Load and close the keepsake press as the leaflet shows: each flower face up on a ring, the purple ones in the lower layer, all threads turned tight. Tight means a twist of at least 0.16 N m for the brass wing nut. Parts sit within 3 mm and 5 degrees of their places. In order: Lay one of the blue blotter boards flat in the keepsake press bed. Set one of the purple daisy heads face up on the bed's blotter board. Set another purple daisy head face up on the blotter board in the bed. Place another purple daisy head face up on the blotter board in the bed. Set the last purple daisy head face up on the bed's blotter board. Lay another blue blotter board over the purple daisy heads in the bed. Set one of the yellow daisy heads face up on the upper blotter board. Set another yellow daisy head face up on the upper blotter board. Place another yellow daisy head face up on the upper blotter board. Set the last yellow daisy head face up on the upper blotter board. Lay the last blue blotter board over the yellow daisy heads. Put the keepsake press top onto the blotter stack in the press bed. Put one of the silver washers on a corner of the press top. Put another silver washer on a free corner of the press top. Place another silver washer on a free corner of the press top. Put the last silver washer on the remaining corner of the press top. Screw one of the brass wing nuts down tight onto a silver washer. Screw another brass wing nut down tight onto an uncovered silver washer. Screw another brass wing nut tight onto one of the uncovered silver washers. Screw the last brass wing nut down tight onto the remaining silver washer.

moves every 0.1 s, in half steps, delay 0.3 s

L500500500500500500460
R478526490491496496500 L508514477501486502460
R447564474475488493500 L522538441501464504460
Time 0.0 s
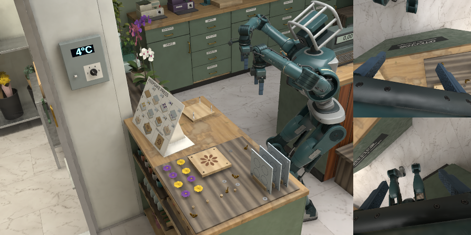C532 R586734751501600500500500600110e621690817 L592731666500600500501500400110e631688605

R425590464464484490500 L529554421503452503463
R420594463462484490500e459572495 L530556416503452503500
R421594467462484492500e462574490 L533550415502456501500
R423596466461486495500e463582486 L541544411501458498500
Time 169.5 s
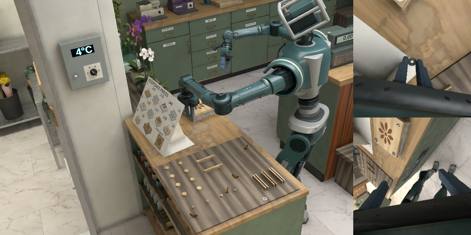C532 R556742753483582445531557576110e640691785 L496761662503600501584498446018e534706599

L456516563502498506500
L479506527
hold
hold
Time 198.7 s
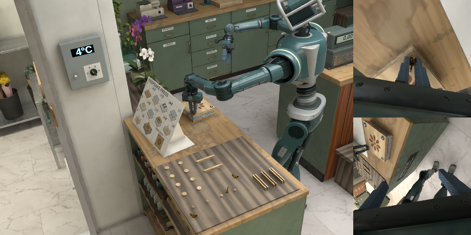C532 R562742783483582445531557576110e646692815 L503775691500600501410499544013e541707628

L500504500501592502500
L500502500501590502500
L500502500500590500500
L500502500500590500500
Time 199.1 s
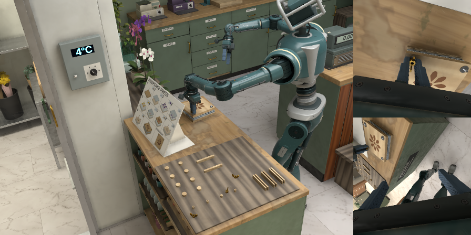C532 R561742783483582445531557576110e646692815 L503775691500600501460499592013e541707628

L500504500500590500500
L500502500501592502500
L500502500501590502500
L500502500498566501500
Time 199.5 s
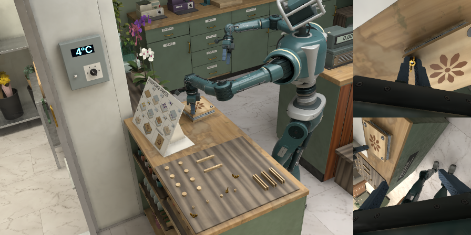C532 R561742783483582445531557576110e646692815 L503775691500600501527499596013e541708628

L500502500498530501500
hold
hold
L500502500500488500530
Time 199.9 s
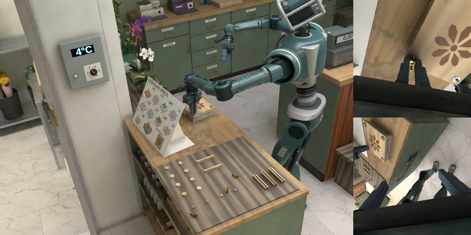C532 R561742783483582445531557576110e646692815 L503775691500600500574500567013e541708629

L500502500500474500500
L500502500500450500500
L499498502502428499500e500498500
L501498502502410499500
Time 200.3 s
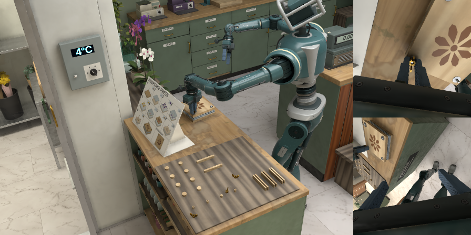C532 R561742783483582445531557576110e646692815 L503776691500600500571500571018e541708629

L500500500500398500500
L499500498499394498500
L500500500499392498500e500498500
L500500500500392500500
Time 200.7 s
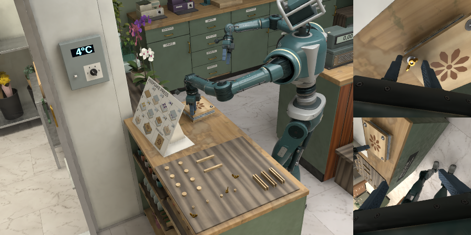C532 R561742783483582445531557576110e646692815 L503775691500600501519499598043e541708628

L501498502500392500500
L500500500499392498500
L498500501500392500500
L500500500500390500500e500502500
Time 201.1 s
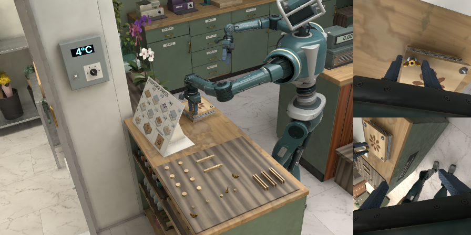C532 R561742783483582445531557576110e646692815 L503775691500600500441499581043e541708628

L502500499499390498500
L500500500499392498500
L500500500500392500500
L500500500500392500500e501500498
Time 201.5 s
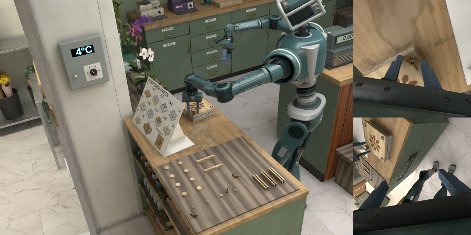C532 R561742783483582445531557576110e646692815 L503775691499600500400499510043e541710628

L500500500500392500500
L500500500500390500500
L500500500502392499500
L500500500501394498500e500500500
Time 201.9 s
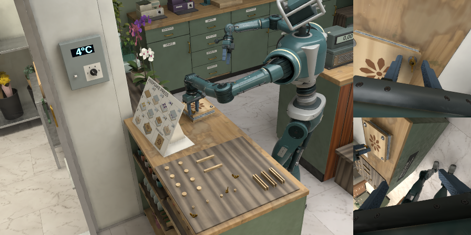C532 R561742783483582445531557576110e646692815 L503775691499600500426499433043e541711629

L499498498499392498500
L500498500500390500500
L500500500500392500500
L500500500499394498500
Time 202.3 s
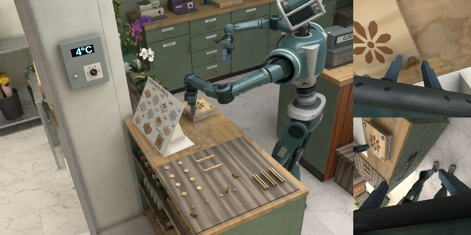C532 R561742783483582445531557576110e646692815 L503775691500600500500500400043e542712629

L500500500500392500500e500502500
L500500500500390500500
L500500500500392500500
L500500500500392500500
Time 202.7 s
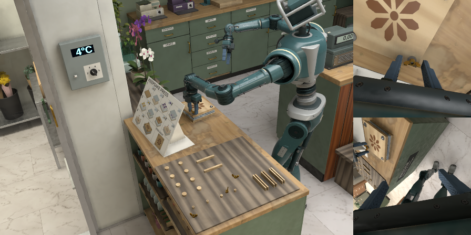C532 R561742783483582445531557576110e646692815 L503775691500600500574500433043e542713629

L502500499500400500460e500502500
L501500502500446500460
L500500500502494499463
L500500500502526499500
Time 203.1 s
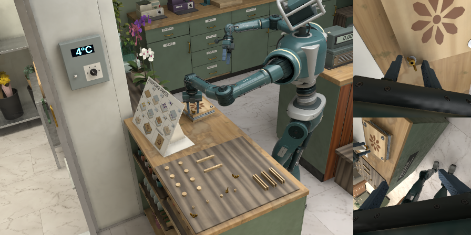C532 R561742783483582445531557576110e646692815 L503775691500600500600500509042e542714629

L500500500500542500500
L500500500498560501500
L500500500500574500500
L500500500500588500500
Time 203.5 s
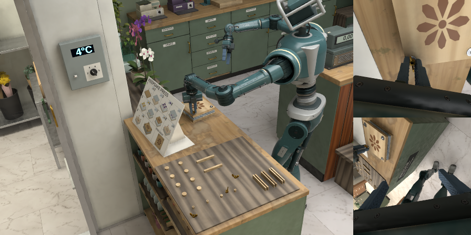C532 R561742783483582445531557576110e646692815 L503775691500600500599500510012e542714628

L500500500500600500500e498492501
L500500500500606500500
L500500500501606502500
L500500500501604502500
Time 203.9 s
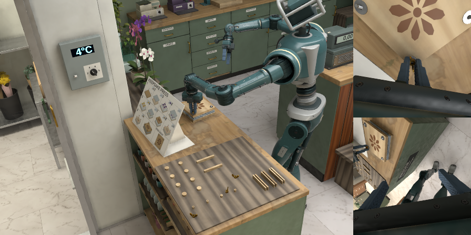C532 R561742783483582445531557576110e646692815 L503775691500600500587500452012e542714629

L500500500500604500500e499492498
L500500500500606500500
L500500500501606502500
L500500500501604502500
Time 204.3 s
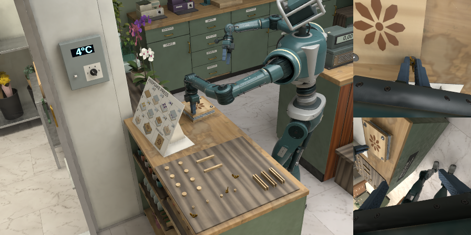C532 R561742783483582445531557576110e646692815 L503775691500600500525500403012e542713629

L500500500500606500500e496488501
L500500500500606500500
L500500500501606502500
L500500500501606502500
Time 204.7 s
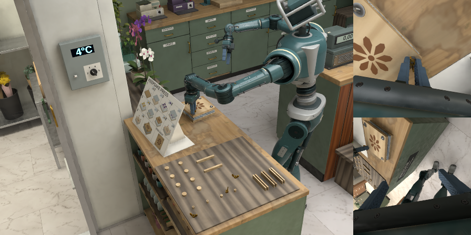C532 R561742783483582445531557576110e646692815 L503775691500600500447500415012e542712628

L500500500501606502500
L500500500501606502500
L500500500500604500500e498490501
L500498500500606500500
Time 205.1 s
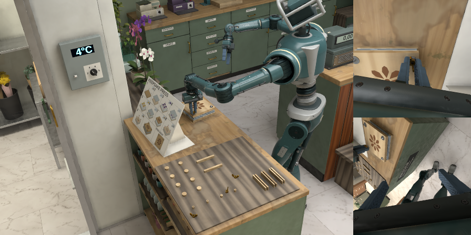C532 R561742783483582445531557576110e646692815 L503775691500600500402500480012e541710628

L500498500501606502500
L500498500501606502500
L500498500501606502500
L500498500501606502500
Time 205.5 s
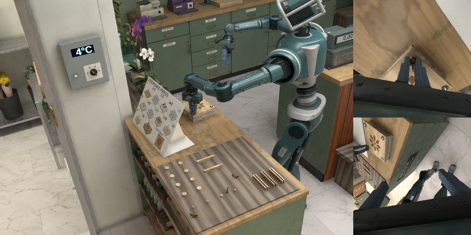C532 R561742783483582445531557576110e646692815 L503775691500600500418500558012e541709628

L500498500501604502500e498492501
L500498500501606502500
L500498500501604502500
L500498500501606502500
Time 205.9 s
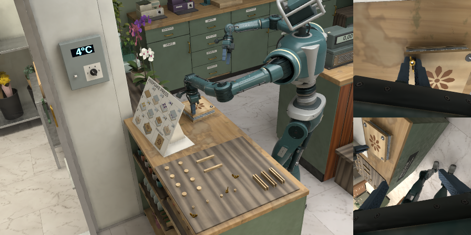C532 R561742783483582445531557576110e646692815 L503775691500600500485500599012e541709628

L500498500500598500500
L500498500500560500500e498490501
L500498500501520502500
hold
